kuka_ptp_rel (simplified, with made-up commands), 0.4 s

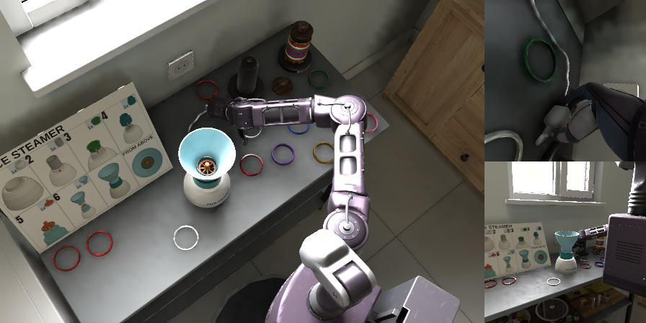R joints 81 71 -99 99 40 -50 15, 532 -408 29, 12 -58 -80, 92 37 -13, 37, tips 12 13 104, 20 63 105, 5 62 105, -8 36 49, -18 35 44. Torso joints 610. Base. Camera 167 222 1306, 16 -37 -91, -84 -53 7

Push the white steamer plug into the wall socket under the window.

PTP_REL {A1 0.77, A2 3.79, A3 -4.76, A4 3.49, A5 -9.38, A6 8.97, A7 -4.58}
GRIP(22.2)
